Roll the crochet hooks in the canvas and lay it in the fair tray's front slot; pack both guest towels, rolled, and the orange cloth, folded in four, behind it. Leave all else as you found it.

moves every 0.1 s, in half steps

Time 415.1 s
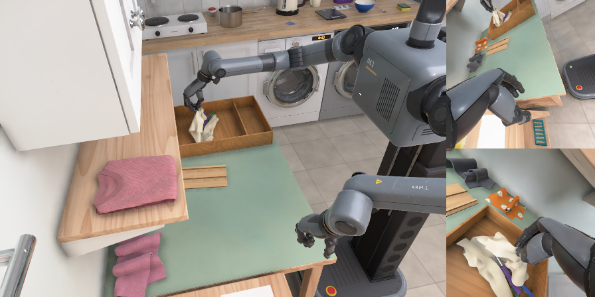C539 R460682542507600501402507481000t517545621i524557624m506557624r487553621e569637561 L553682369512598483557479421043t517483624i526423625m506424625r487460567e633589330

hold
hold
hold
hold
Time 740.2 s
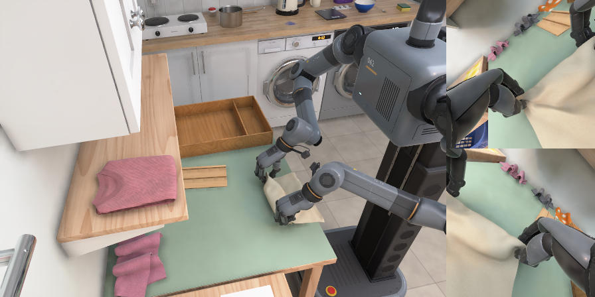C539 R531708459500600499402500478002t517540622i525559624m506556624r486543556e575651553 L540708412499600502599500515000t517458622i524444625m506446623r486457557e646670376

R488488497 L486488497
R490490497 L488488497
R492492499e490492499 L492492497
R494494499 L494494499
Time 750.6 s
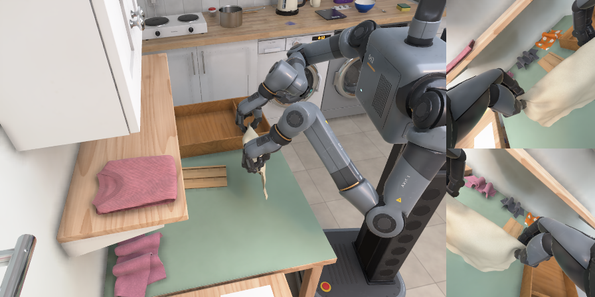C539 R515662475500600498400500493002t517539622i525559624m506556624r486543556e572636560 L516662427500600502600500500000t517458622i524444625m506447623r486457557e598669383

B500500493
B500500494
B500500494
B500500495
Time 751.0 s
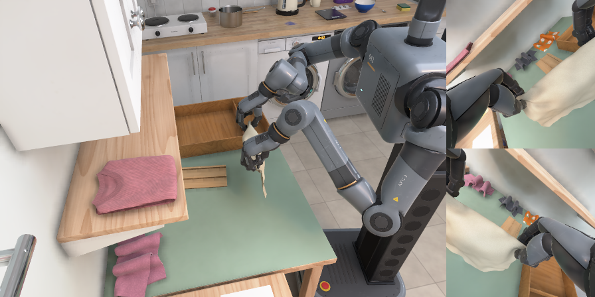C539 R515662477500600498400500495002t517539622i525559624m506556624r486543556e574636562 L516662429500600502600500498000t517458622i524444625m506447623r486457557e597669383

B500500495
B500500495
B500500496
B500500497
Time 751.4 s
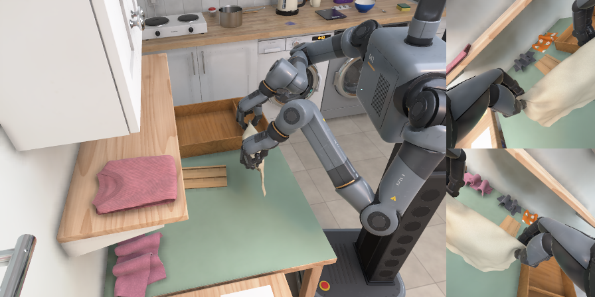C539 R515662479500600498400500496002t517539622i525559624m506556624r486543556e575636563 L515662431500600502600500497000t517458622i524444625m506447623r486457557e596669384

B500500498
B500500498
hold
hold
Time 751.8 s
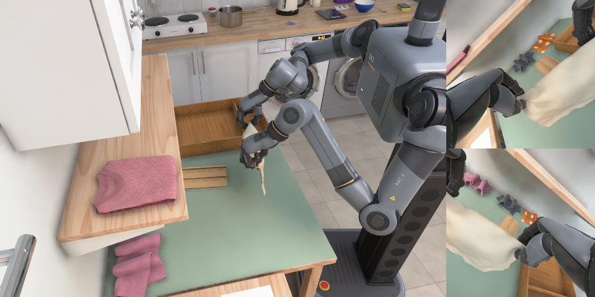C539 R515662479500600498400500497002t517539622i525559624m506556624r486543556e576636563 L515662431500600502600500496000t517458622i524444625m506447623r486457557e595669384

B500500500
B500500499
hold
B500500498
B500500498
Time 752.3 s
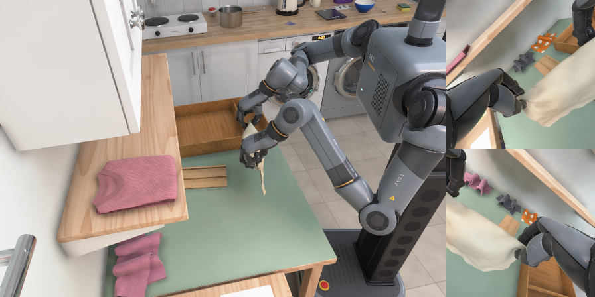C539 R515662480500600498400500497002t517539622i525559624m506556624r486543556e576636563 L515662432500600502600500496000t517458622i524444625m506447623r486457557e595669384

B500500497
B500500496
B500500495
B500500495
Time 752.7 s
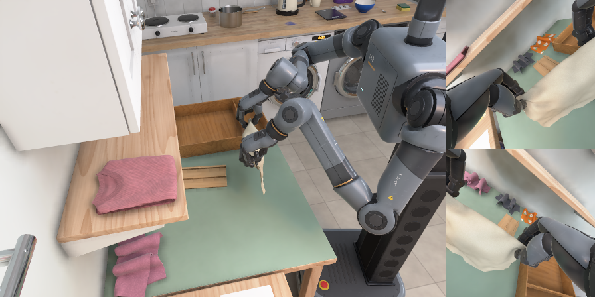C539 R516662481500600498400500498002t517539622i525559624m506556624r486543556e577636564 L515662433500600502600500495000t517458622i524444625m506447623r486457557e594669385

B500500494
B500500494
B500500494
B500500494
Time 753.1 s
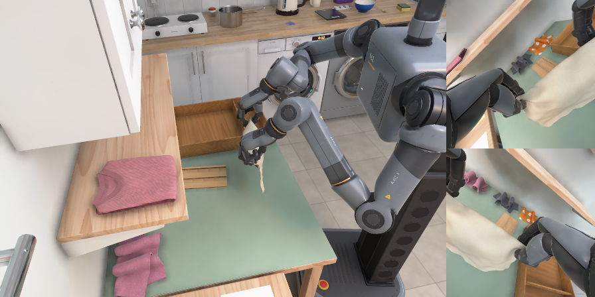C539 R516662483500600498400500500002t517539622i525559624m506556624r486543556e579636565 L515662435500600502600500493000t517458622i524444625m506447623r486457557e593669386

B500500493
B500500492
B500500492
B500500492
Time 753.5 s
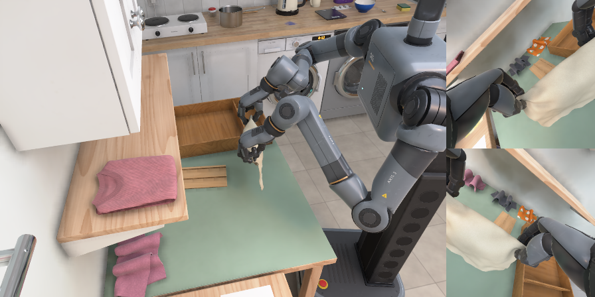C539 R517662486500600498400500502002t517539622i525559624m506556624r486543556e581636566 L514662438500600502600500491000t517458622i524444625m506447623r486457557e591669387

B500500492
B500500491
B500500491
B500500491
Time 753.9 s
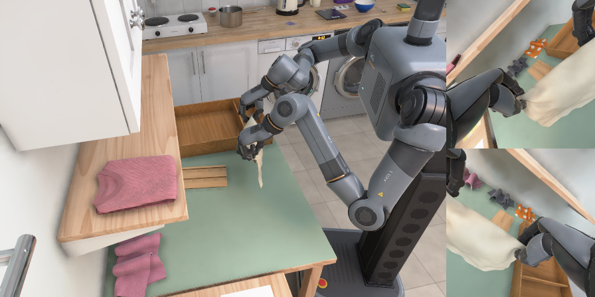C539 R517662489500600498400500505002t517539622i525559624m506556624r486543556e584636568 L513662441500600502599500488000t517458622i524444625m506447623r486457557e589669388

B500500492
B500500491
Rm500489495 B500500491
B500500491
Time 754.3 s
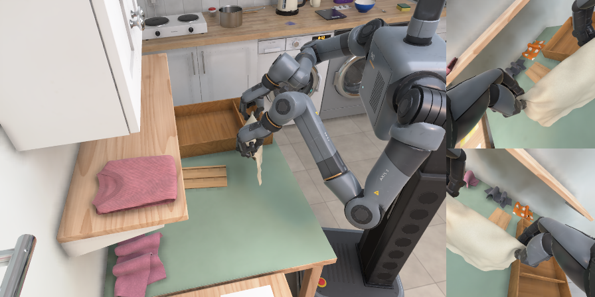C539 R518662492500600498400500508002t517539622i525559624m506556624r486543556e587636569 L513662445500600502599500486000t517458622i524444625m506447623r486457557e587669389

B500500492
B500500492
B500500491
B500500491
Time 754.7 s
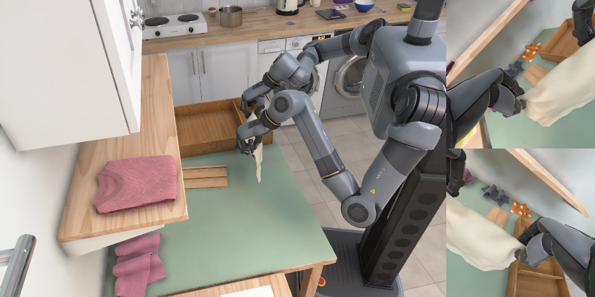C539 R519662495500600498401500510002t517539622i525559624m506556624r486543556e590636570 L513662448500600502599500483000t517458622i524444625m506447623r486457557e586669391

B500500492
B500500493
B500500493
B500500493
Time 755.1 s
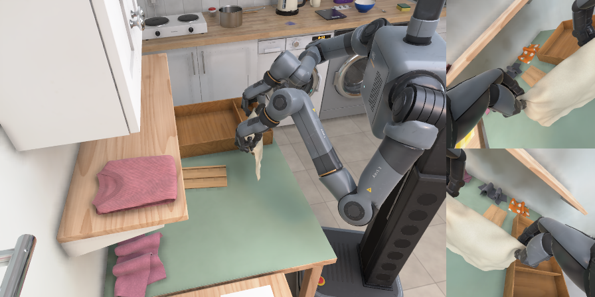C539 R520662498500600498401500513002t517539622i525559624m506556624r486543556e593636571 L513662451500600502598500481000t517458622i524444625m506447623r486457557e584669392

B500500494
B500500494
B500500495
B500500495
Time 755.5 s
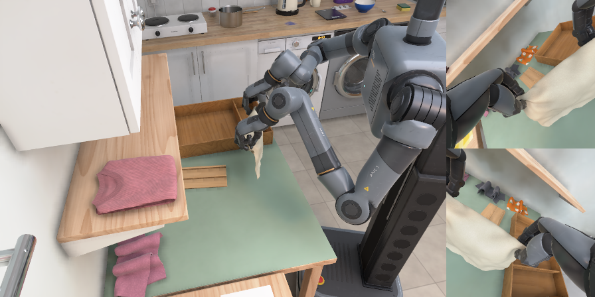C539 R521662500500600498401500514002t517539622i525559624m506556624r486543556e595636572 L512662453500600502598500479000t517458622i524444625m506447623r486457557e583669393

B500500496
B500500496
B500500497
B500500497
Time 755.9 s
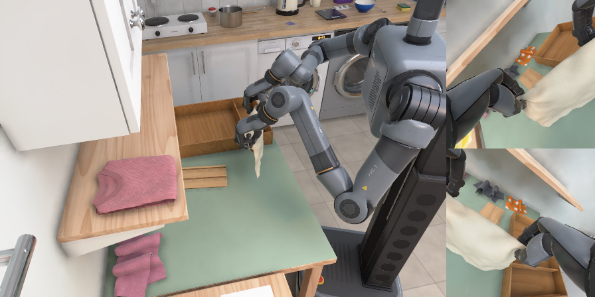C539 R521662502500600498401500515002t517539622i525559624m506556624r486543556e596636573 L512662454500600502598500478000t517458622i524444625m506447623r486457557e582669393

hold
B500500499
hold
hold
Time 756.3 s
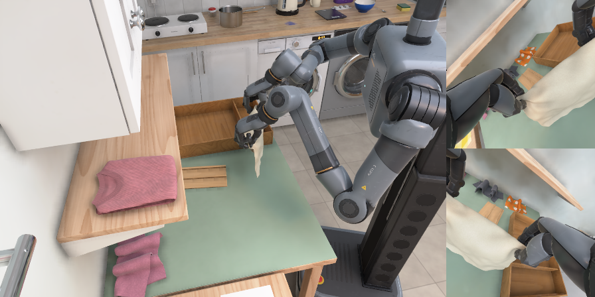C539 R522662502500600498401500516002t517539622i525559624m506556624r486543556e597636573 L512662455500600502597500478000t517458622i524444625m506447623r486457557e582669394

B500500499
hold
B500500498
B500500498
